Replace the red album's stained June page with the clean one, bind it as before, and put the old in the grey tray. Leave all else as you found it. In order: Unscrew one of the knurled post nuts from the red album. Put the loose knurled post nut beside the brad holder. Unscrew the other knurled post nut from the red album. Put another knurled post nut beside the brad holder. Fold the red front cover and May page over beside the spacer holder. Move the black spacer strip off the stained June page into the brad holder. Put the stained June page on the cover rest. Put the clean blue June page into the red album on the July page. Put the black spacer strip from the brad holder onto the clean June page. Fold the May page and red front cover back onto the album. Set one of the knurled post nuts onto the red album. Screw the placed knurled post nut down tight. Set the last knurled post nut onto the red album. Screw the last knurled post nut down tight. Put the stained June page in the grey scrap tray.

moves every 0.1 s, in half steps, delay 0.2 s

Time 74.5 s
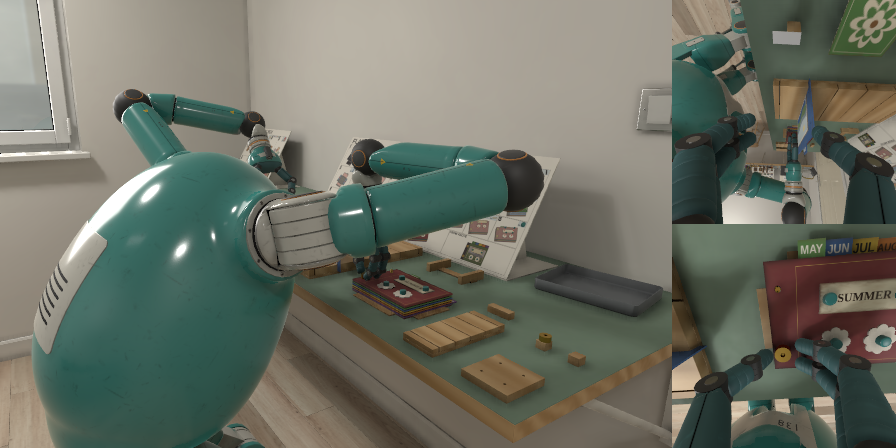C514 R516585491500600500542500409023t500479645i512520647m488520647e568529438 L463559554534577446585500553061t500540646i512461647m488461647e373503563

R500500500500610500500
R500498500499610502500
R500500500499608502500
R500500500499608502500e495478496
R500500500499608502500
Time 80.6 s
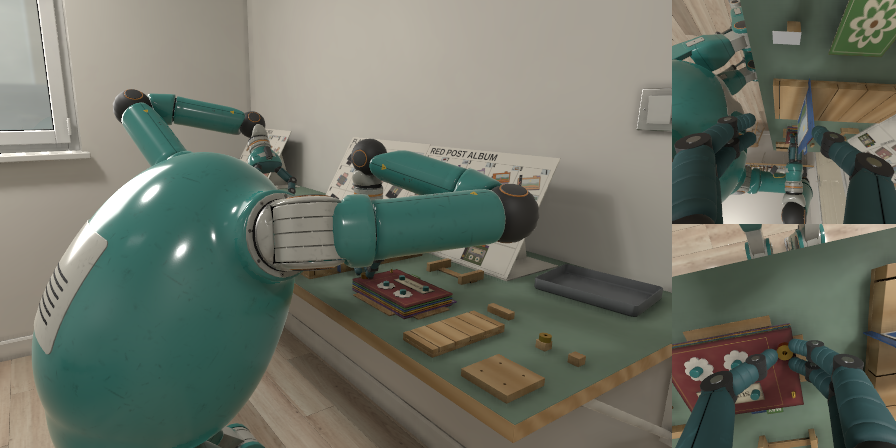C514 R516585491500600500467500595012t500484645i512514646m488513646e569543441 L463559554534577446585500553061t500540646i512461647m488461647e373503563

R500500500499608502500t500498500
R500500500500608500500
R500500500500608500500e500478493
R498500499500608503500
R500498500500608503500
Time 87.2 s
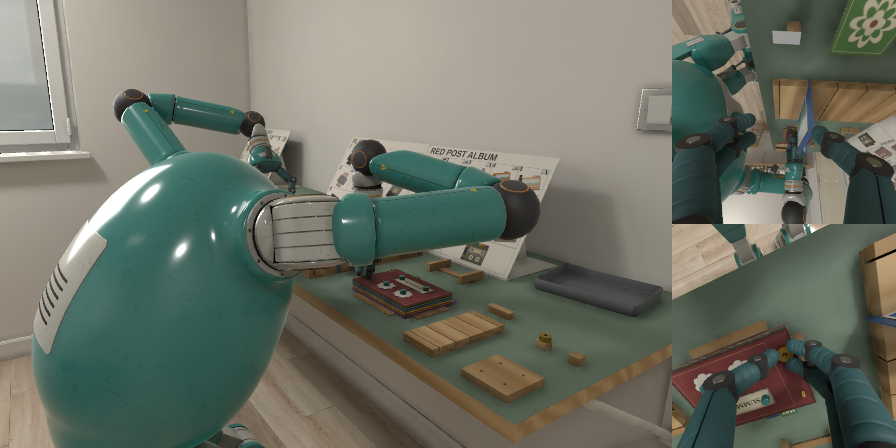C514 R516585491500600500468500595007t500486645i512511646m488509646e569542440 L463559554534577446585500553061t500540646i512461647m488461647e373503563

hold
hold
Rt500508497i500496499m500495498
R502502501500504500500t500503499i500499499m500498499
R502500501500506500500t500499500i500501500m500501500
R500498500500516500500t500498500i500502500m500502500
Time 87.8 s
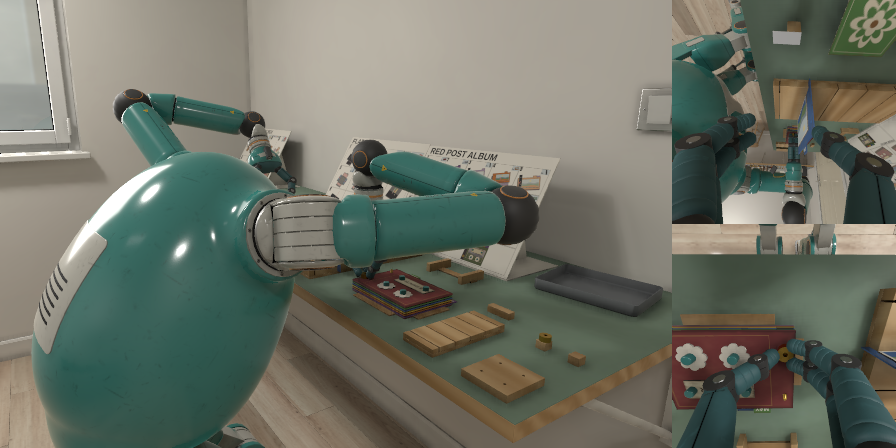C514 R516585491500600500443500582007t500486645i512511646m488510646e569544441 L463559554534577446585500553061t500540646i512461647m488461647e373503563

R499498502500552500500t500497500i500503500m500503500e500480497
R500498500500588500500t500496500i500504500m500504500
R500498500499604502500t500494500i500506500m500507500
R500500500499608502500t500496500m500506500
R500500500499608502500i500503501
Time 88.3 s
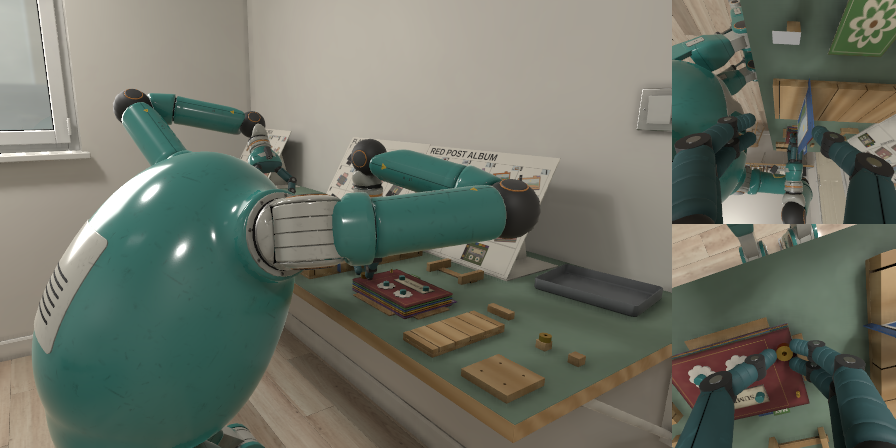C514 R516585491500600500477500597014t500483645i512515646m488514646e569540440 L463559554534577446585500553061t500540646i512461647m488461647e373503563

R500500500500608500500m500502500e499478494
R500500500500608500500
R500500500499608502500
R500500500500608503500
R500500500502608501500e500478493
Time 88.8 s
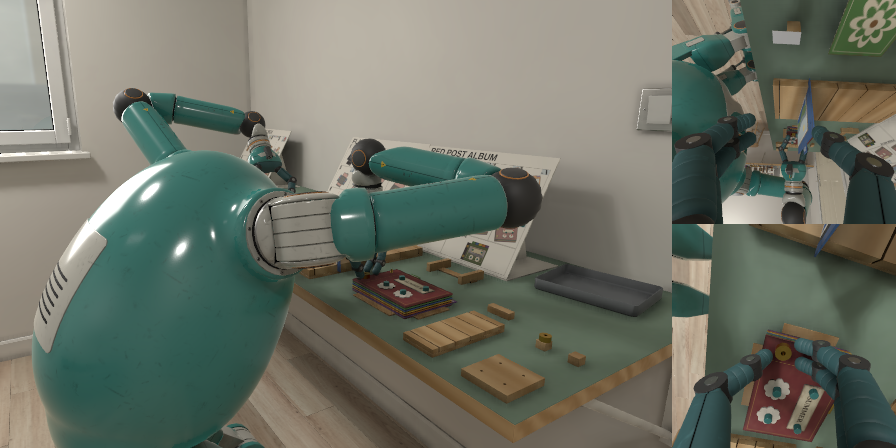C514 R516585491501600500571500570023t500479645i512520647m488519646e569536439 L463559554534577446585500553061t500540646i512461647m488461647e373502563

R500500500499608502500
R500498500499608502500
R500498500499608502500
R500502500499608502500e496478495
R499500502500608500500
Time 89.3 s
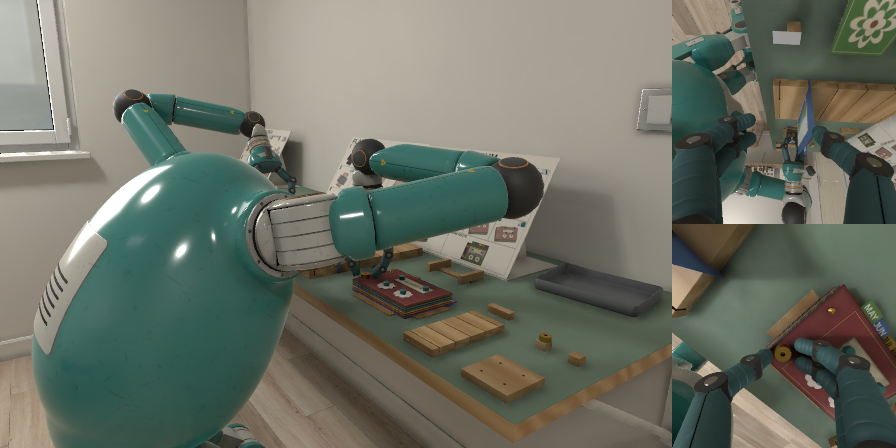C514 R516585491500600500597500476024t500479645i512520647m488520646e568532438 L463559554534577446585500553061t500540646i512461647m488461647e373503563

R500500500500608500500
R500500500499608502500
R500500500499608502500
R500500500499608502500e496478495
R500500500499608502500
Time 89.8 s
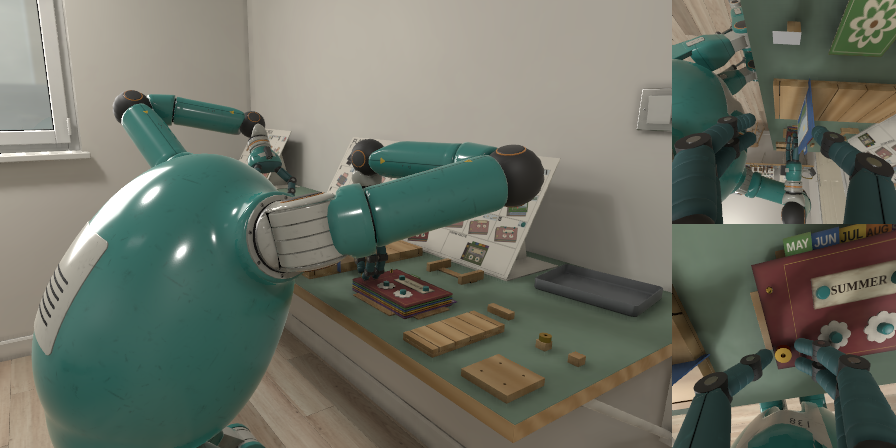C514 R516585491500600500530500405024t500479645i512520647m488520646e568527437 L463559554534577446585500553061t500540646i512461647m488461647e373504563

R500500500500608500500
R500500500500608500500
R500500500499608502500e495480496
R500500500500608503500
R500500500500608500500
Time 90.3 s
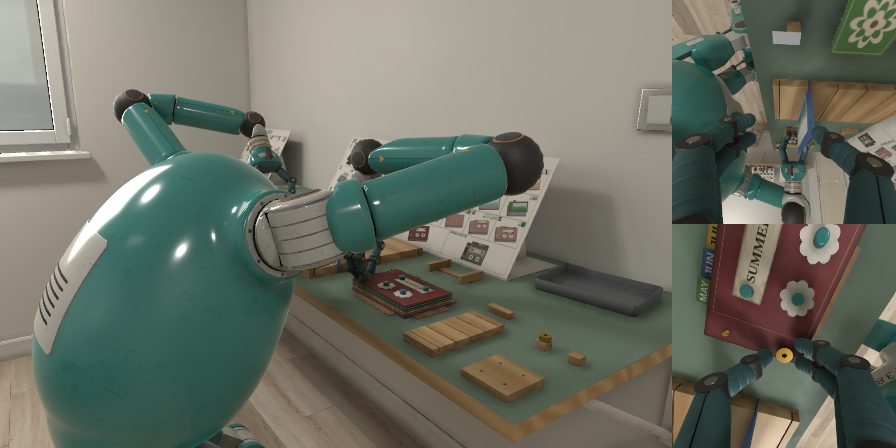C514 R516585491500600500434500425024t500479645i512520647m488520646e567522436 L463559554534577446585500553061t500540646i512461647m488461647e373503563

R500500500499608502500
R499500502499608502500e492476497
R500500500499600502500
R500498500500562500500
R500498500500522500500
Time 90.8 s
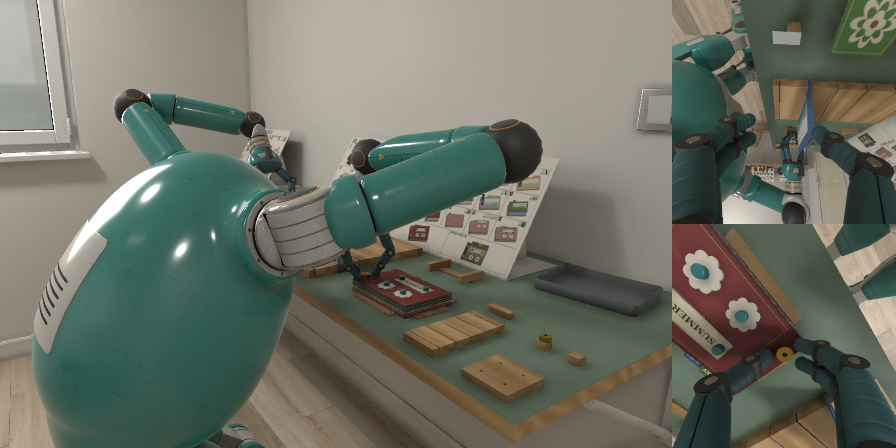C514 R516585491500600500402500517024t500479645i512520647m488520646e565516435 L463559554534577446585500553061t500540646i512461647m488461647e373503563

R500500500
hold
Rt500504500i500495500m500496500
R500502500t500505500m500495500
R500504500500496500500t500505500i500494500
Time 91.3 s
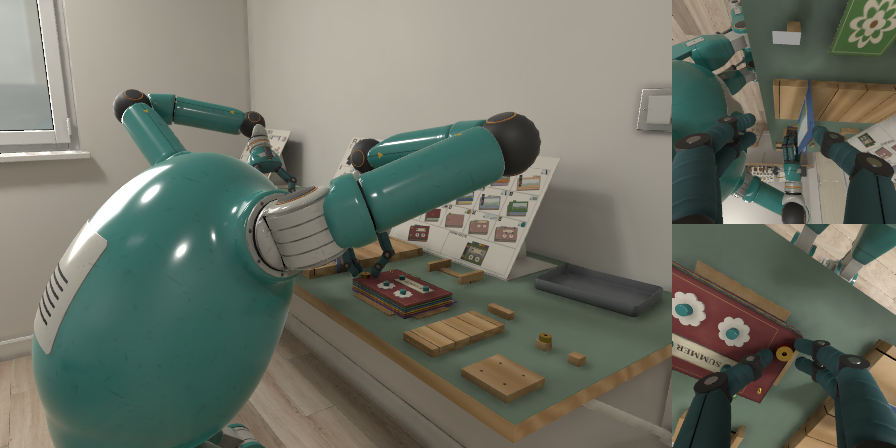C514 R516585491500600500410500544023t500479645i512519647m488520646e564515435 L463559554534577446585500553061t500540646i512461647m488461647e373503563

R500504500500494500500t500505500i500494500m500495500
Rt500505500i500494500m500495500
R500502500500496500500t500499500i500494500m500495500
R500502500500494500500i500499499m500495500
R500502500500492500500t500503499i500497499m500499500
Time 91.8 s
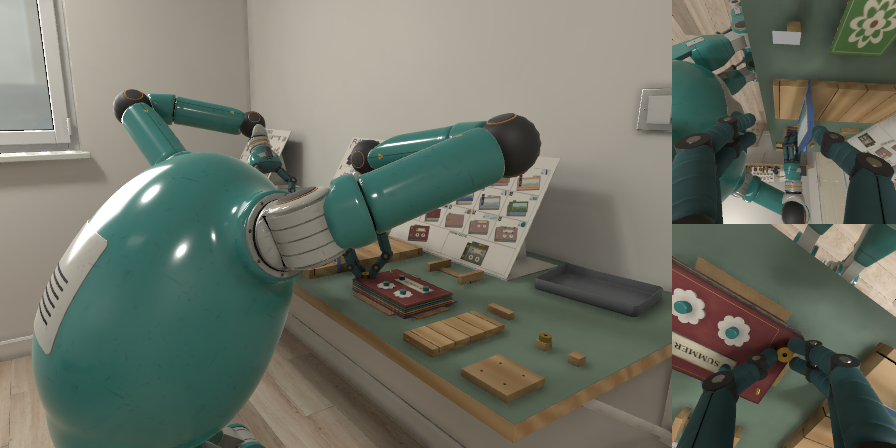C514 R516585491500600500409500541010t500485646i512512648m488512647e564515435 L463559554534577446585500553061t500540646i512461647m488461647e373503563

R500500500500486500500t500509497i500494497m500497498
R500500500500450500500t500513496i500491497m500495497
R500500500501412498500t500513495i500490496m500493497
R500500500501396498500t500508497i500493497m500496498e504512501
R500500500501394498500t500508497i500492497m500495498
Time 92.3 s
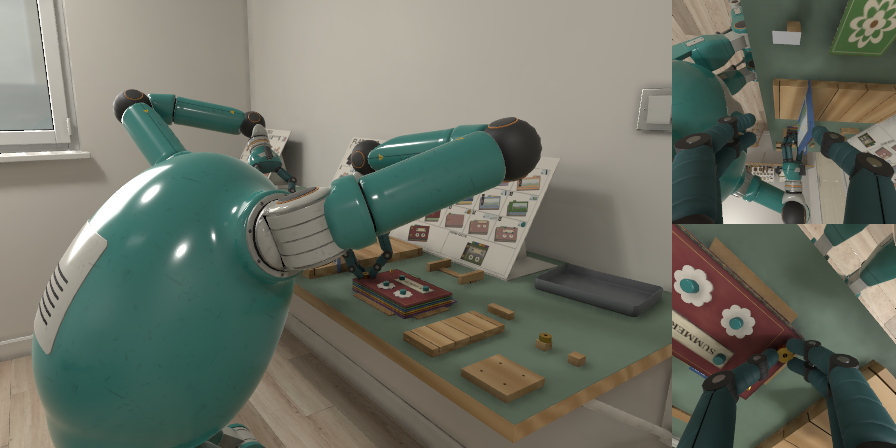C514 R516585491500600500401500513007t500486645i512511647m488511646e565517436 L463559554534577446585500553061t500540646i512461647m488461647e373503563

R500500500501394498500t500509497m500494498
R500500500500392500500t500510496i500491497
R500500500500392500500t500511495i500490496m500493497e503514502
R501500498501394498500
R501500498501394498500
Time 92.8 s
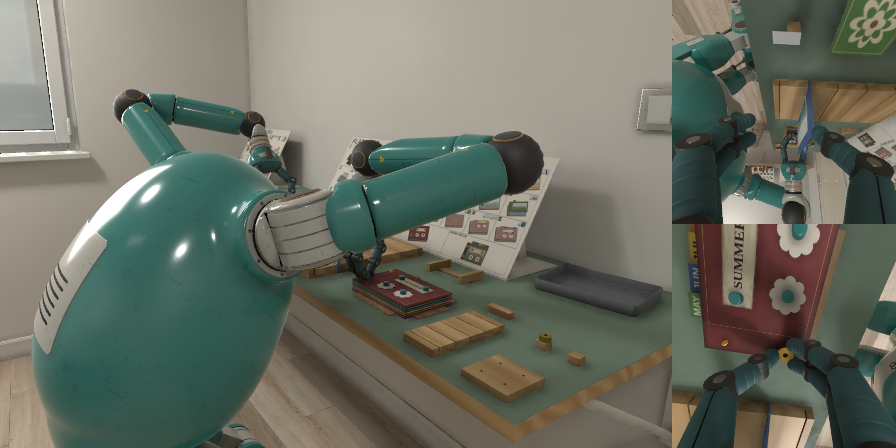C514 R516585491500600500436500423007t500486645i512511647m488511646e567522436 L463559554534577446585500553061t500540646i512461647m488461647e373503563

R501502498500392497500
R501500498501392498500e502514504
R503500500501394498500
R503500500501394498500
R504502498501392498500
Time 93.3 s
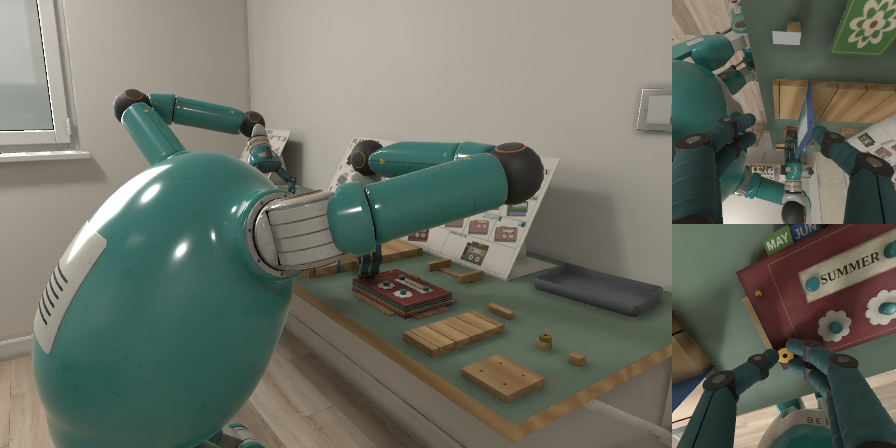C514 R516585491500600500532500405007t500486645i512510647m488510646e568526437 L463559554534577446585500553061t500540646i512461647m488461647e373503563

R504500498501392498500e503516500
R503500500500394497500i500492497
R503500500500394497500
R503500500501394498500e502514501
R503500500501392498500
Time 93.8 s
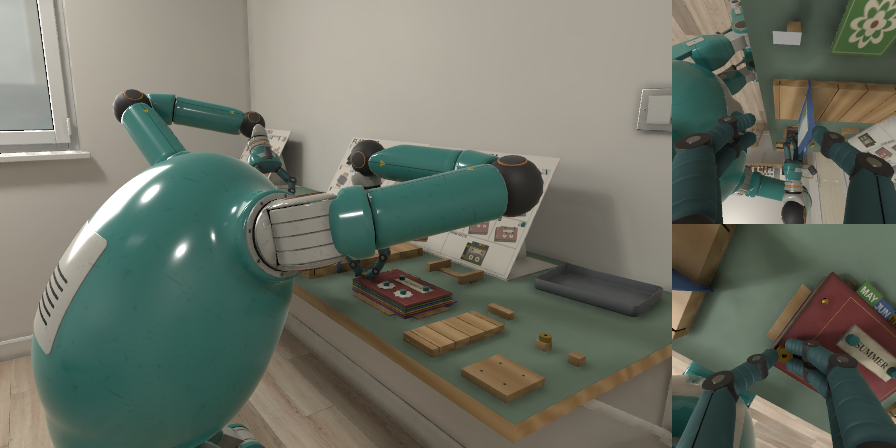C514 R516585491500600500597500477007t500485645i512510647m488510646e568531438 L463559554534577446585500553061t500540646i512461647m488461647e373503563

R503500500501392498500
R504502501501394498500e500516503
R504502501501394498500
R503500500501392498500
R502500501500392497500e501512506
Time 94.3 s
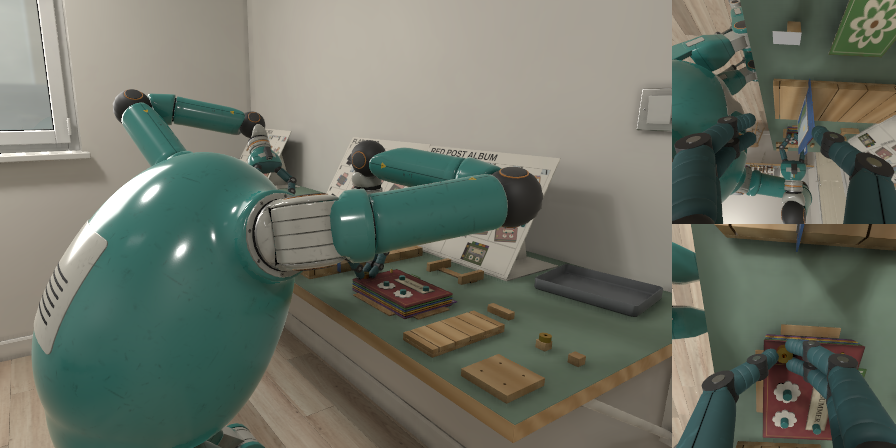C514 R516585491500600500571500570007t500485645i512510647m488510645e569536439 L463559554534577446585500553061t500540646i512461647m488461647e373503563

R502500501500394497500
R502502501501394498500
R502502501500392500500
R502500501500400500500e500514503
R502500501501438498500
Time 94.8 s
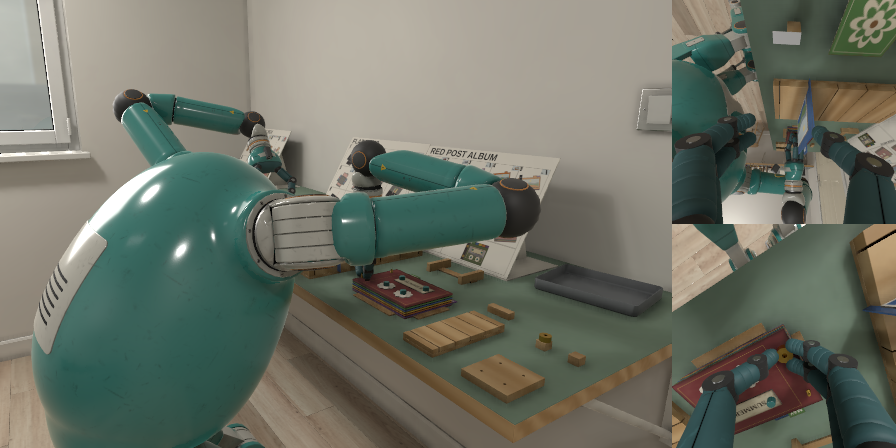C514 R516585491500600500478500598007t500486645i512510647m488510646e569541440 L463559554534577446585500553061t500540646i512461647m488461647e373503563

R502502501501478498500
hold
hold
R502500501500502500500t500509497i500494498m500496499
R502500501500504500500t500503499i500498499m500499499
R502498501500506500500t500499500i500501500m500501500
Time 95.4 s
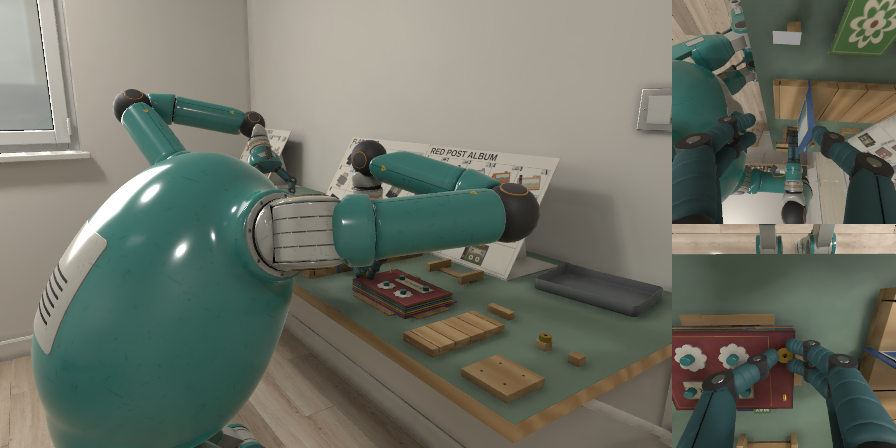C514 R516585491500600500443500582007t500486645i512510647m488510646e569543441 L463559554534577446585500553061t500540646i512461647m488461647e373503563

R502496501500516500500t500498500i500502500m500502500
R500496500500552500500t500497500i500503500m500503500
R500498500499588502500t500496500i500504500m500504500e499478494
R500500500499604502500t500494500i500509499m500506500
R500500500499608502500t500497500i500507499m500506500
